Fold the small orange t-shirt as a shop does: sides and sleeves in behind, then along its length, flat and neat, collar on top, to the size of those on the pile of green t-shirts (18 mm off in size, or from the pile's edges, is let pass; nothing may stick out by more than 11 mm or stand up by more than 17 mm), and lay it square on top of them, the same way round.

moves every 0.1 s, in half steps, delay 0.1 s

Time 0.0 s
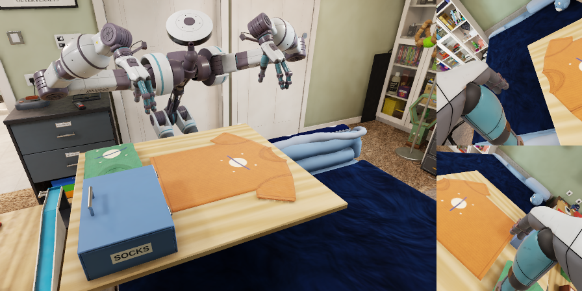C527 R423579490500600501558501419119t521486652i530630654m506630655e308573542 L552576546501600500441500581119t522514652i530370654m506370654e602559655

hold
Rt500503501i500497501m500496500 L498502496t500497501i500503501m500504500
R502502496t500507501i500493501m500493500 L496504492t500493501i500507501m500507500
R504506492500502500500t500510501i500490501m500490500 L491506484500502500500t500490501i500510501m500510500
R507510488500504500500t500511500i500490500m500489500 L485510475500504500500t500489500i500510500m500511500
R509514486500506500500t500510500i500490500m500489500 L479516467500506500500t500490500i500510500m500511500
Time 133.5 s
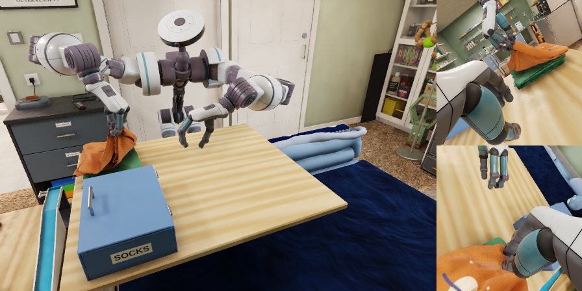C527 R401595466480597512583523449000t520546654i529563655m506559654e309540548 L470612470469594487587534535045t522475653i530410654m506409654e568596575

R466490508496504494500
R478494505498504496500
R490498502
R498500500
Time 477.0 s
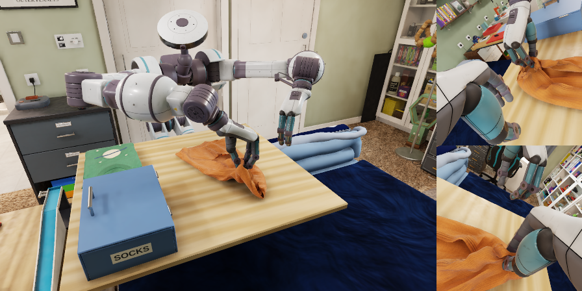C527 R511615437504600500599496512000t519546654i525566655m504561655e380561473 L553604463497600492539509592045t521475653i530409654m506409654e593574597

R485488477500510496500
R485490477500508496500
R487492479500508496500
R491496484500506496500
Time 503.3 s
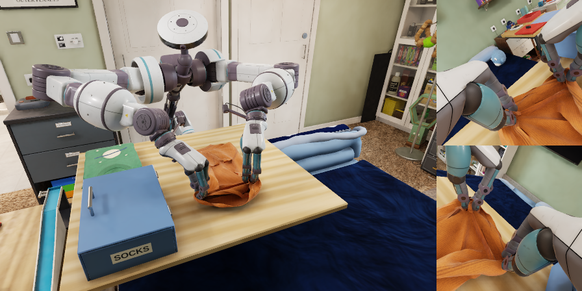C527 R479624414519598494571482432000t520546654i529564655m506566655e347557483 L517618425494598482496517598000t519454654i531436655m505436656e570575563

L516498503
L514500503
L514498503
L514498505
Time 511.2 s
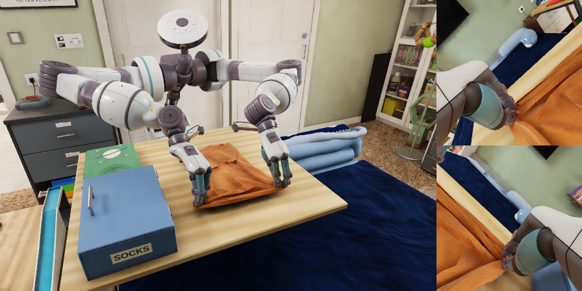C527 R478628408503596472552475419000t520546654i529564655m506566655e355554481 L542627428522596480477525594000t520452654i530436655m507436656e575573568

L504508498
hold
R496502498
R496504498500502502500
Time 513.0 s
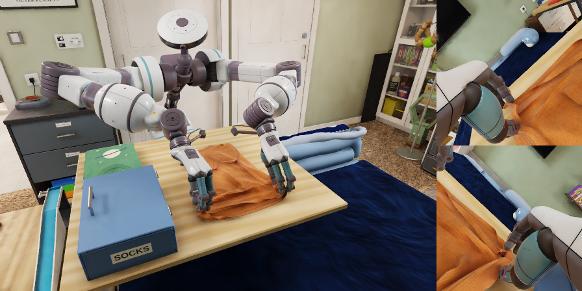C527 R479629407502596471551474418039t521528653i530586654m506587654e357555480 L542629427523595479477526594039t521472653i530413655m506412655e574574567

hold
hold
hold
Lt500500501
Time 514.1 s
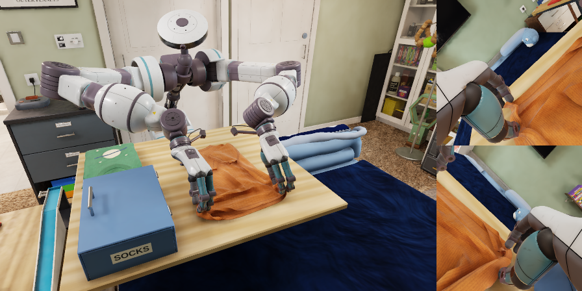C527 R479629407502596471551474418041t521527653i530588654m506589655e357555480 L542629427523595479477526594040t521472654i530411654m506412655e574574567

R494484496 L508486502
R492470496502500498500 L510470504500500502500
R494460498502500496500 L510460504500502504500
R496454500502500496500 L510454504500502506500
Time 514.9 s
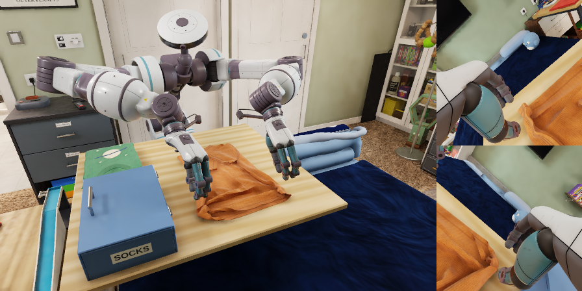C527 R477616407505597475551476418041t521527653i530588654m506589655e353550483 L545616430517597480476523594040t521473654i530411654m506412655e576569571

R497464522510500498500 L497464528506502508500e513486521
R495466528510500498500 L492468534506502508500e513490519
R494468534510498498500 L490472536506502510500e515488523
R492472536510498498500 L488474538506502510500e517488527
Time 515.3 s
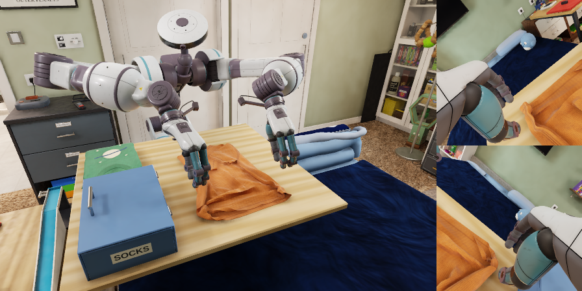C527 R476609412506598482551481416041t521527653i530588654m506589655e351547484 L543609436510598483476519595040t521473654i530411654m506412655e579566574

R494474536508498500500 L486476539506502508500e515486525
R497484530508500500500 L488484534504500506500
R497490520 L495490522504500504500
R500494508 L496498510
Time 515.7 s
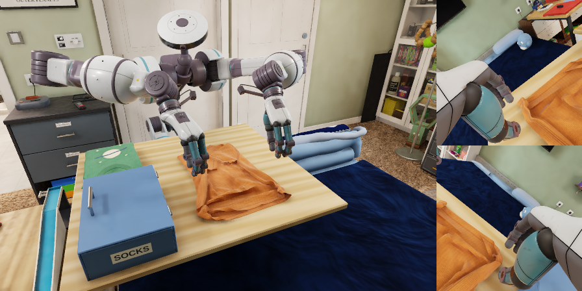C527 R475605420507599487552485416041t521527653i530588654m506589655e348546486 L541605444505599486476515596040t521473654i530411654m506412655e582563580

R500500502 L500500502502500502500
hold
hold
R500500506502498500500t500498500i500502500m500502499 L496500504t500501500i500499501m500498500
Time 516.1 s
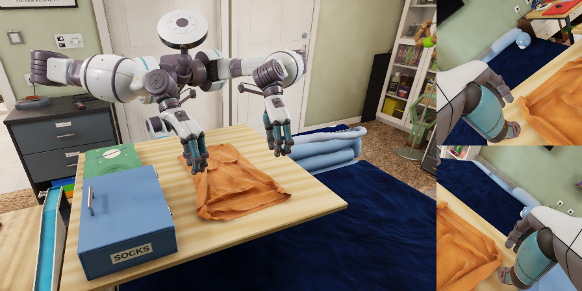C527 R475604420507599488552486416041t521527653i530588654m506589655e347545487 L540604444504599487476513596040t521473654i530411654m506412655e582563580

R497500514t500495500i500505500m500505499 L490500510t500505500i500496501m500495500
R497500524502498500500t500492500i500508500m500508500 L481502519500500502500t500508500i500492500m500492500
R495502532502498500500t500490500i500510500m500510500 L475502529502500502500t500510500i500490500m500490500
R494504540504498500500t500490500i500510500m500510500 L470506537504498502500t500511500i500490500m500490500e507492514
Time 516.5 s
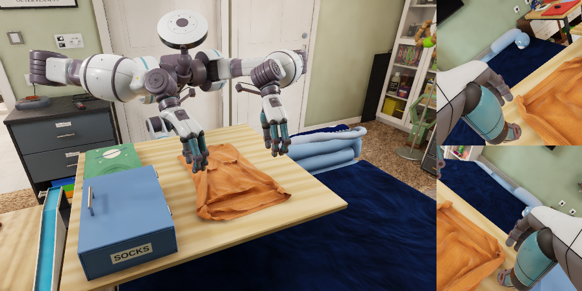C527 R474604424507599489553487416053t521521653i530595654m506595654e346545487 L537605447503599487476513596052t521478654i530406655m506405655e583563581

R492506548506496500500m500507500 L464508542504498504500i500493500
R492508552506496500500e478510507 L460508544504500504500
R492510554506496500500 L460510546504500504500
R494512552506496500500 L462512546504498504500
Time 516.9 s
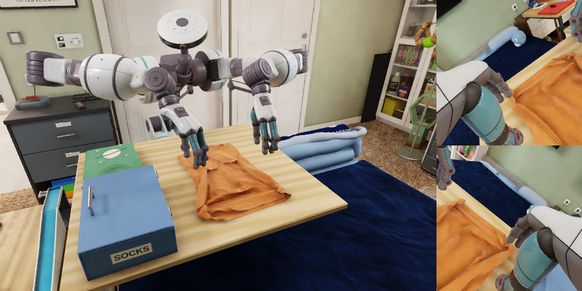C527 R473606434507599492555490417069t521513653i530603654m506603654e342546489 L530606456501599489475511596070t521487654i530397655m506397655e585563584

R492514552506496500500 L462514546504498504500e506498510
R492516552506496500500 L462516546504500504500e504496508
R492516552506496500500 L462514546506500504500e506498510
R492516550506496500500 L462516546e506500510
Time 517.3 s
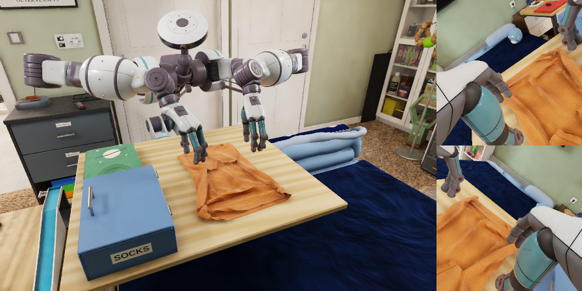C527 R471609446508600496557493418070t521513653i530603654m506603654e338548491 L522610466498600491474508596070t521487654i530397655m506397655e587563587

R494514550506496500500 L462514546504500504500
R494518554e486508505 L462518550
R491524556504498502500e490516504 L460522552506502502500
R491522556504496504500 L460520554e504496508
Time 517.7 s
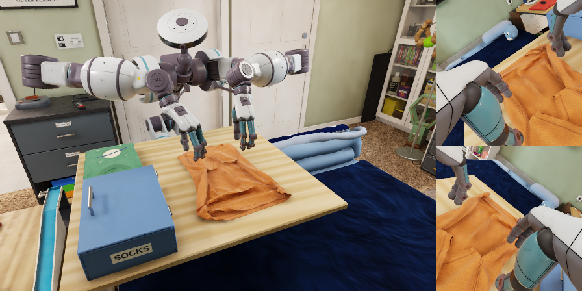C527 R469612457507600499559495419070t521513653i530603654m506603654e334549492 L513613477496600493473505596070t521487654i530397655m506397655e588564590

R489524556504496504500 L458520554506502500500
R491528556504498502500 L462524552
R494532548504498502500 L466530547504504502500
R496534534504498502500 L472532533504504502500
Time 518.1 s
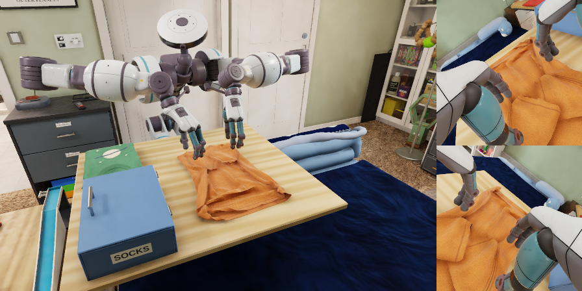C527 R467618469505600502561498420070t521513653i530603654m506603654e332551493 L505618488496600496474503597070t521487654i530397655m506397655e589564591

R499538522504498502500 L479536521e498510494
R499540514 L486540509504502500500e498512492
R500538508 L492540506e498514494
R502528504 L496530502e500516496
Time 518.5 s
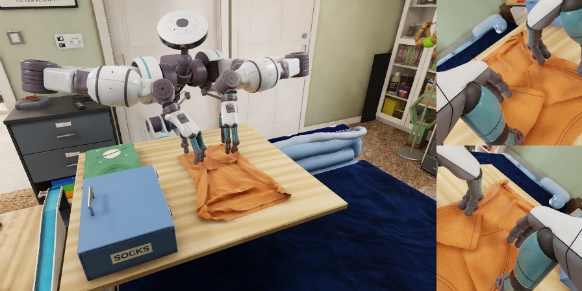C527 R467626473504600504561500421070t521513653i530603654m506603654e333553492 L501626492495600499476500597070t521487654i530397655m506397655e589567590

R502520504 L498522502e498512496
R500512502 L500514500
hold
hold
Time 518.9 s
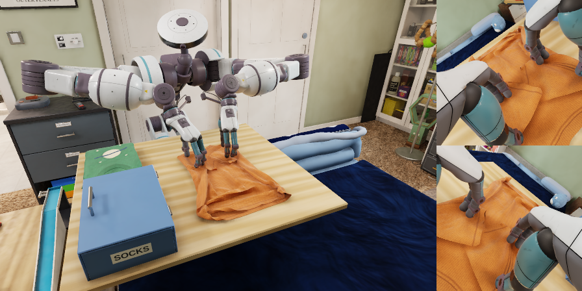C527 R467629474504600504561500421070t521513653i530603654m506603654e333554491 L500630492495600499477500597070t521487654i530397655m506397655e589570589

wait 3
R500502500 L500502500
L500504500
R500502500
R500502500 L500504500
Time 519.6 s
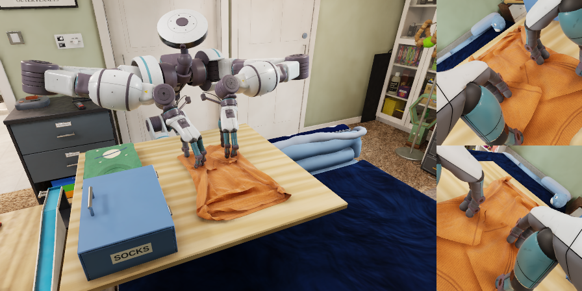C527 R467630474504600504561500421070t521513653i530603654m506603654e333554491 L500630492495600499477500597070t521487654i530397655m506397655e589570589

R500504500
L498504502
R500502500
R500502504 L498504504
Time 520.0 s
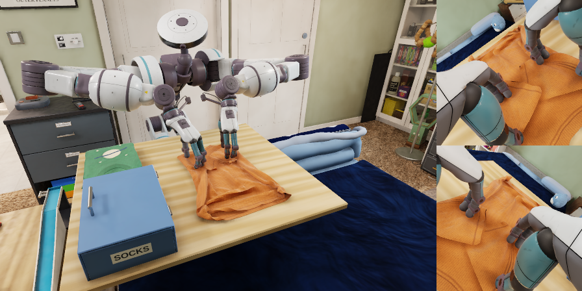C527 R467630474504600504561500421070t521513653i530603654m506603654e334554491 L500631492495600499477500597070t521487654i530397655m506397655e589570589

R498502508 L498502506
R495502514 L495504512
R491502518 L493504516
R491504524 L493502520
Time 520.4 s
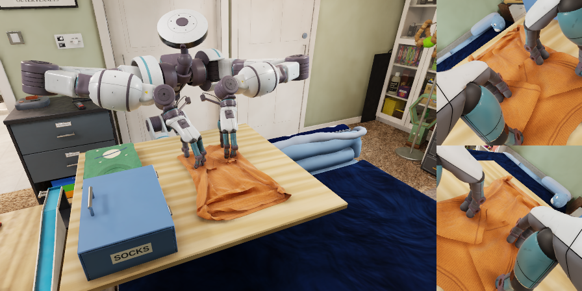C527 R467631475504600504562500421070t521513653i530603654m506603654e333554491 L500631493495600498477500597070t521487654i530397655m506397655e589571590

R489504526 L491502522
R491502526 L491502522
R491502526 L491502522
R491502526 L491502522
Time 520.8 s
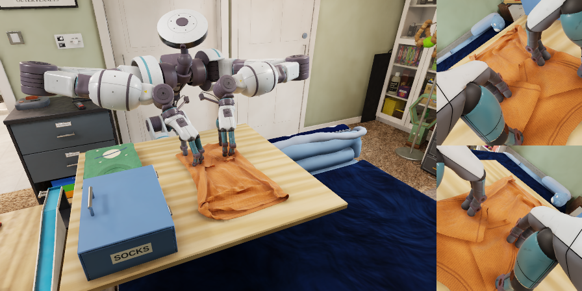C527 R464631480504600504561500421070t521513653i530603654m506604654e331555492 L498631498495600498477501597071t521487654i530397655m506396655e590571591

R489502526 L491502522
R489502526 L491502522
R489502526 L491502522
R491502528 L491502522
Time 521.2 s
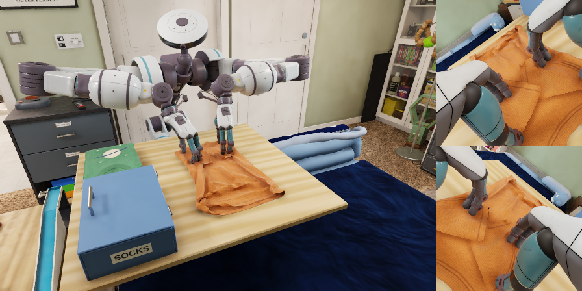C527 R462632486504600503561500421070t521513653i530603654m506604654e329556494 L496631502495600498477501597071t521487654i530397655m506396655e590571592

R491502526 L489502522
R491502524t500499500m500499500 L491502522m500501500
R491502522 L493502518
R493502518 L493502514
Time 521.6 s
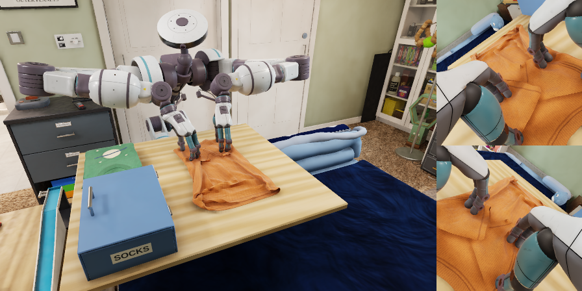C527 R460632491504600503561500421070t521513653i530603654m506604654e327556494 L494631507495600498477501597071t521488654i530397655m506396655e591572592

R496502510 L496502510
Lt501496500i500503500m500502500
Rm500499501 Lt501493500i500505500m500503500
hold
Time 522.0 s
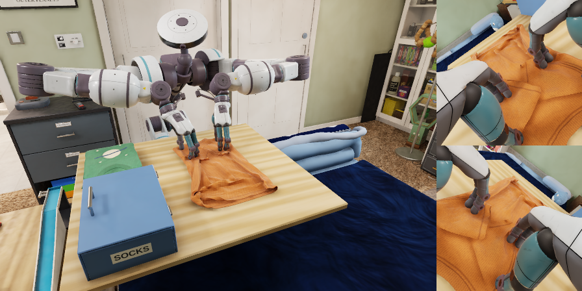C527 R459632494504600503561500421070t521513653i530603654m506604654e327556495 L493631509495600498477501597070t521487654i530397655m506396654e591572593

Lm500504500
Li500502500m500504500
R500502500 Lm500504500
Rt501500501m500499500
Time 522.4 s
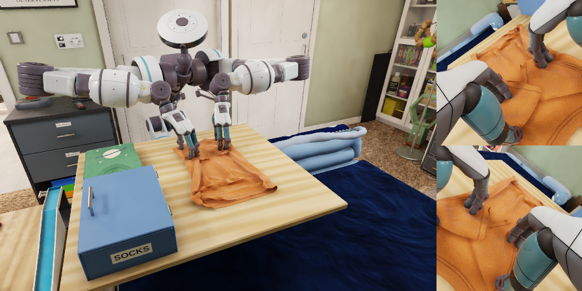C527 R459632494504600503561500421070t521513653i530603654m506603655e327556495 L493631509495600498477501597060t522481654i530402655m506400654e591572593

Li500502499m500503500
hold
Li500501500
hold
Rt500499499m500499499
hold
R500500500t500500499i500497500m500497499 L500498500t499496499i500503500m500503500
R500492500t500504500i500493500m500494500 L500492500t500487498i500508499m500506499
R500482500t500507500i500491500m500491500 L502480498t501477496i500515498m500509499
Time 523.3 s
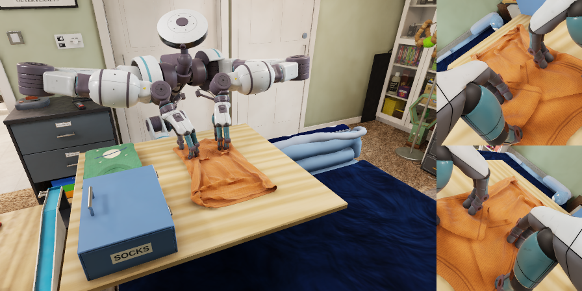C527 R459632494504600503561500421070t522513653i530603654m506602654e327556495 L493631509495600498477500597056t522480654i530404655m506403654e591572593

R500466496t500510500i500489500m500490500 L506462494500498500500t502473494i500518496m500511498
R500452494t500511500i500495500m500496500 L508450492t502479495i500515497m500511498
R503446488t500509500i500496500m500496500 L513448489502502500500t499513503i500493502m500500501e502470510
R503452482500498500500t499502500i500497500m500496500 L517452485502506500500t498520505e501468514
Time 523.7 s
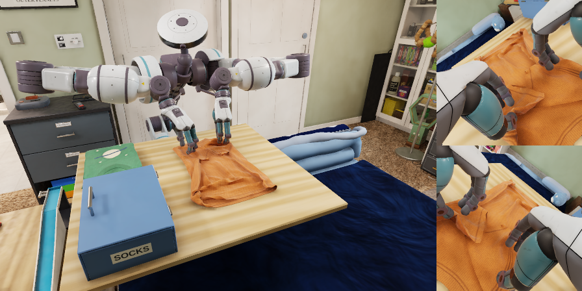C527 R459625493504600503561500421049t522522653i530591654m506592654e326554496 L494624508495600498476500597013t523452648i530424651m506415652e591568593

R503470484500496500500t499502500e496496506 L515470485500506500500
R502486492t500507499i500495500e498502502 L508486490
R500500498t500499500i500500501m500500501
Rt500501500i500499500
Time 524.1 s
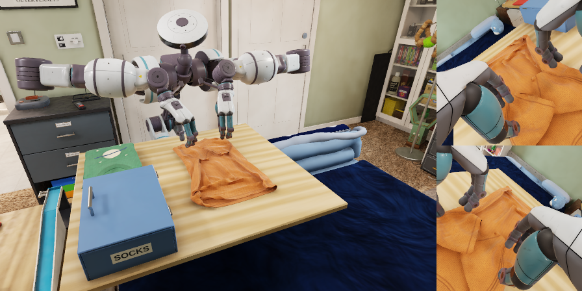C527 R460618490504600504563500422040t521528653i530588654m506588654e325553498 L497618506495600499479500598039t521472653i530412654m506412654e591565596

Rt500498500i500501500
R500498498 L502498498
R502496490500498500500i500501500 L506496490500502500500
R503492478498494500500 L515492481498506500500
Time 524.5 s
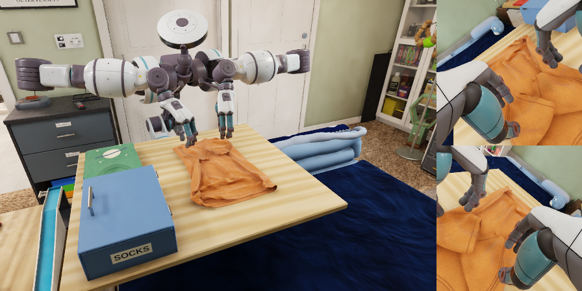C527 R460618490504600503563500422040t521528653i530588655m506589655e325553498 L497617505495600499479500598040t521472653i530412654m506412654e591565596

R504488466498492500500 L523488469498510498500
R506482454496488500500 L534486457498514498500
R509480444496486500500 L538484448498518498500e506502510
R511482438496486500500 L543484444496518498500e504502508
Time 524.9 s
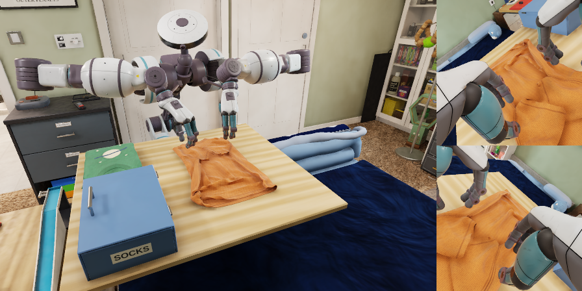C527 R461615484504600502567499426040t521528653i530588655m506589655e324553498 L502615499496600499486501599040t521472653i530412654m506412654e592565597

R513484437496484500500 L543482440496518498500e502504502
R513486437496484500500 L543486438496518498500e502506500
R513488437496484500500 L541490438496520498500e498506494
R513488437494484500500 L537490438494520496500
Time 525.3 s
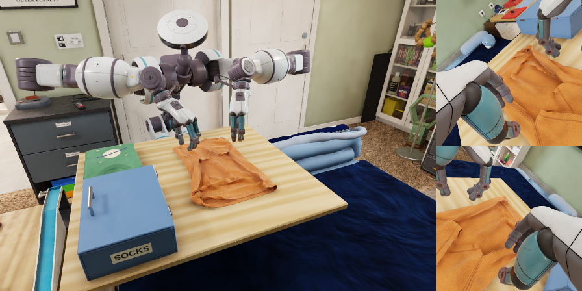C527 R463612470504600500576497434040t521528653i530588655m506589655e325553497 L511612487498600497500503600040t521472653i530412654m506412654e592566597

R513492437494484500500e515502489 L535494438494518496500
R515498437496484498500 L533498437496520498500
R517500437498482498500 L531500433498522500500
R517502439498480500500 L531502433498522500500e485516467
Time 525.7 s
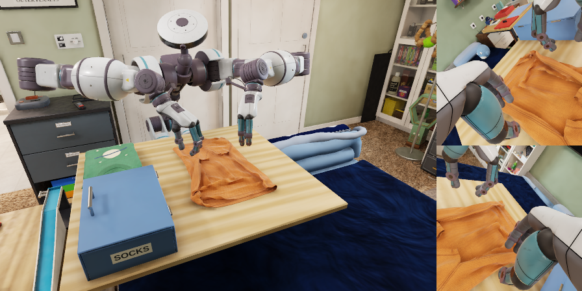C527 R466610457504600498583495444040t521528653i530588655m506589655e329552495 L518610473499600495515505599040t521472653i530412654m506412654e591568594

R517502439498480500500 L531504433498524500500e484516465
R517504439500480500500 L531506435498524500500e482520463
R517508439500482500500 L531508435498524500500e478520459
R519512439500482498500 L529510435498522500500
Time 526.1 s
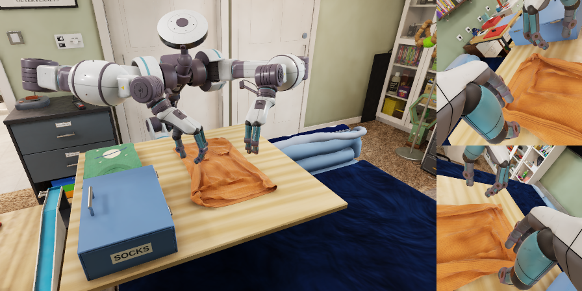C527 R470611444504600498590495457040t521528653i530588655m506589655e335552491 L525611459499600495532505595040t521472653i530412654m506412654e587572586

R519512441498480498500 L527514435500522500500
R517514445498482500500 L525514439500522500500
R514514451500484500500 L522514447498520500500
R514512463500486500500 L518510459498514500500
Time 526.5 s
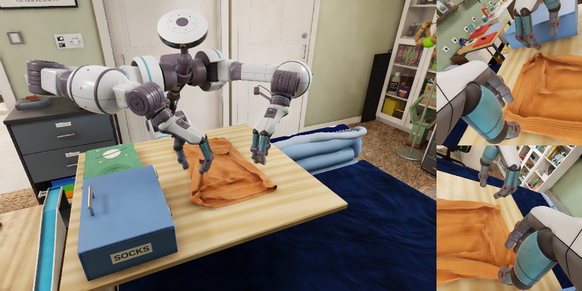C527 R474613431505600499595495470040t521528653i530588655m506589655e343554486 L531613446497600496547505588040t521472653i530412654m506412654e581577575

R509508474e521516487 L513508473498510500500
R507504486498496500500 L507504484e491500488
R500502494 L502502494
L500496498500500498500
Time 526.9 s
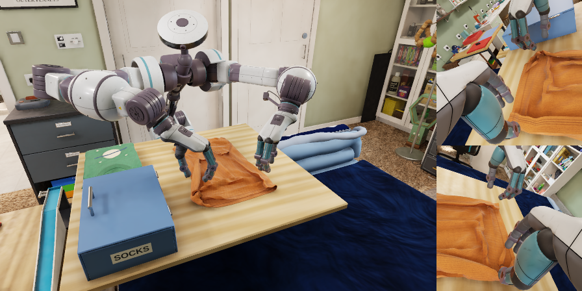C527 R476616425505600499597495477040t521528653i530588655m506589655e348556483 L534616439496600496554505584040t521472653i530412654m506412654e577580570

hold
hold
R500502498500502500500 L496502504500498500500t500496500i500503500m500502500
R502504496500504500500 L490500510500494500500t500494500i500505500m500504500
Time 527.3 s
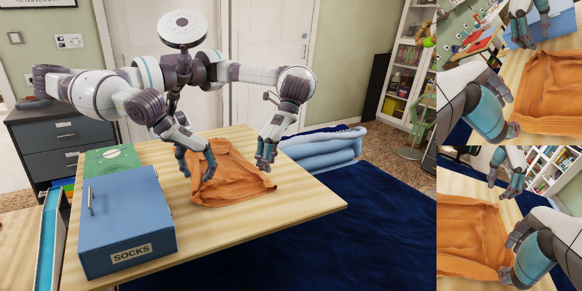C527 R476615425505600499597495477040t521528653i530588655m506589655e348556483 L534615439497600496555505584040t521472653i530412654m506412654e576579569

R502508494500506500500 L481500519502486500500
R502510492500508500500 L475502525502482498500t500496500i500505500m500504500
R500514490500512500500 L469504529502478498500m500504500
R502516490500512500500 L465504528504476498500i500502500m500501500
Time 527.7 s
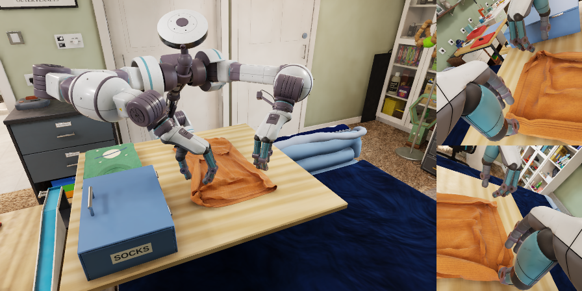C527 R476617424505600499596495473040t521528653i530588655m506589655e348556483 L530615442498600496547504588029t522466653i530417654m506416654e579578573

R502516492500512500500 L465506530504476500500t500491498i500505498m500502499e509470514
R502516492500512500500 L465508530504478500500t500501500i501500500m500499500e509472516
R500518494498512500500 L465508530504478498500t500497499i500503500m500501500
R502516496498512500500 L463510528502478498500t500504501i500498501m500500501
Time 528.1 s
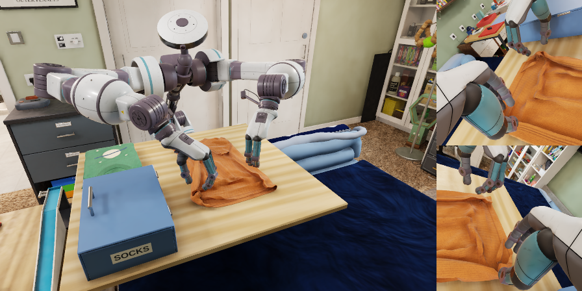C527 R477620422505600499593495465040t521528653i530588655m506589655e349555483 L523617449499600498531502595021t522461652i530421653m506418654e581572576

R500518496500512500500 L461512528502478500500t500500501m500499500
R500520496500510500500 L461518530502480500500t500496500i500502500m500501500
R502522496500510500500 L463524530502482500500t500501500i500499500
R500524498500508500500 L465528526500482500500
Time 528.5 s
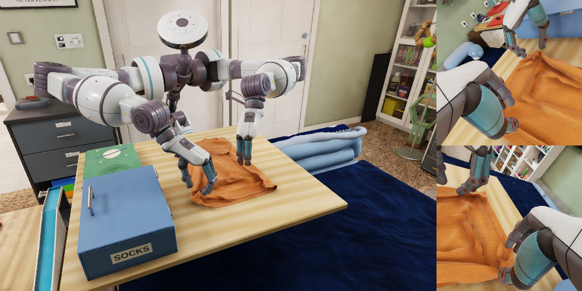C527 R477624421505600498590495457040t521528653i530588655m506589655e349555483 L515619455500600500515500599023t522463653i530420654m506418654e581570577

R500524500 L473534517500486500500e498500498
R500522500500502500500 L484540509
R500520500 L492538504
R500516500 L496532502
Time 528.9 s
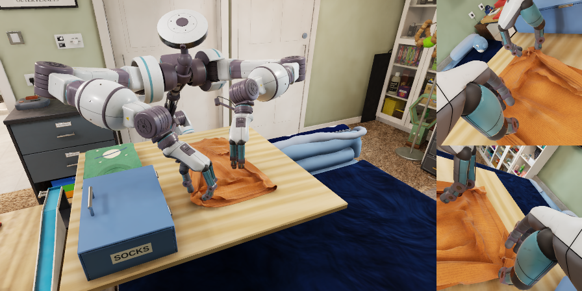C527 R477628421504600498588495453040t521528653i530588655m506589655e350555482 L509626459500600500506500600025t521465653i530419654m506419654e581570577

L498516500
R500500500 L500504500500498500500
hold
L500500500500500500500
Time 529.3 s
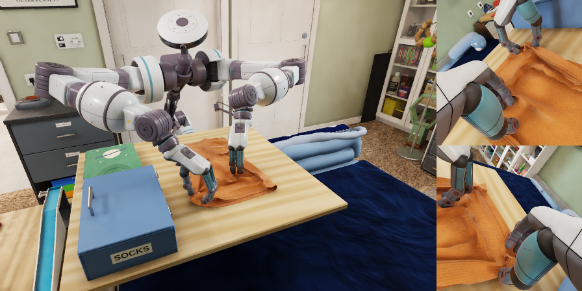C527 R477631420504600498588495453040t521528653i530588655m506589655e350555482 L509631459500600500505500600025t521465653i530419654m506419654e581573576

hold
hold
L500504500
L500506500
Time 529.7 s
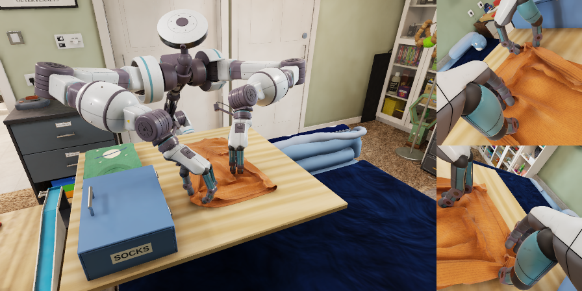C527 R477631420504600498588495453040t521528653i530588655m506589655e350555482 L509631459500600500505500600025t521465653i530419654m506419654e581573576

L500508500
L500508500
L500510500
L500510500
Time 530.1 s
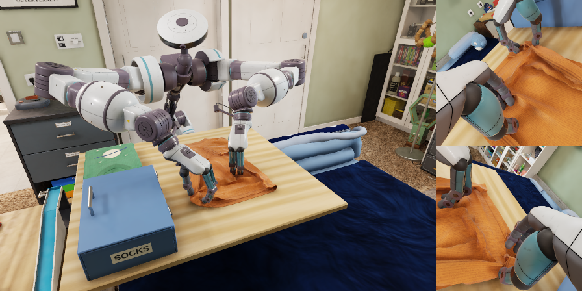C527 R477631420504600498588495453040t521528653i530588655m506589655e350555482 L509632459500600500505500600025t521465653i530419654m506419654e581574576

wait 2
Lt500496499i500502499
Lt501494499i500503499m500501500
Lt501494499
Lt501495499i500503500m500501500
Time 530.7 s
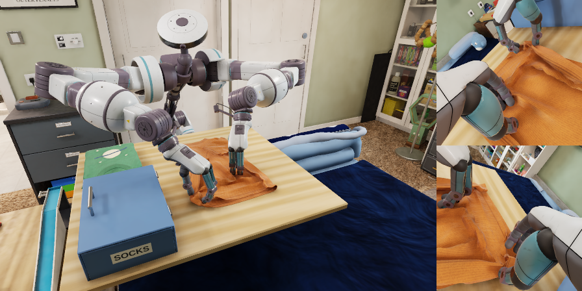C527 R477630421504600498588495453040t521528653i530588655m506589655e350555482 L509632459500600500505500600022t521463652i530421654m506420654e581574576

Lm500501500
Lt500499500i500501500
Lt500501500
Ri500499500m500498500 Lt500503501i500499501
Rt500504501i500495500m500494500 Li500498501m500499501
Lt500503501
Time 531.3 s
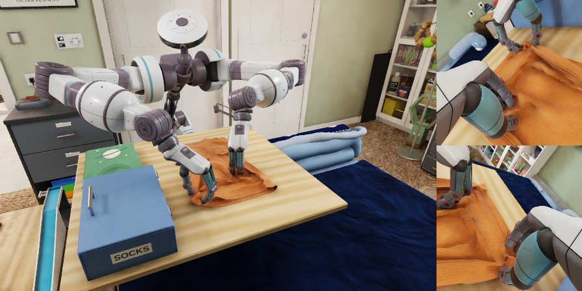C527 R477630421504600498588495453040t521528653i530588655m506588655e350555482 L509632459500600499505501600017t522459652i530423654m506421653e581574576

Rt500504500i500495500m500494499
Rt500505500i500495500m500494500
Rt500505500i500495500m500495500 Lt500502501
Rt500505500i500495500m500495500
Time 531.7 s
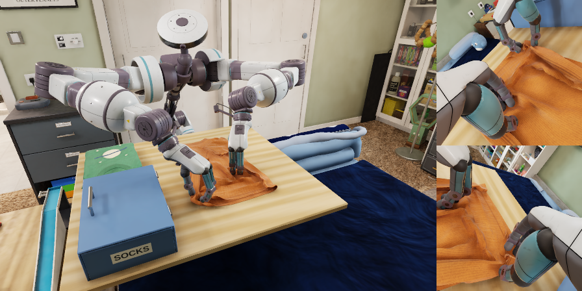C527 R477630421504600498588495453029t522532653i530582655m506581654e350555482 L509632459500600499505501600019t522460652i530422654m506421654e581574576

Rt500505500i500495500m500494500
Rt500505500i500495500m500495500
Rt500505500i500495500m500495500
Rt500505500i500495500m500494500
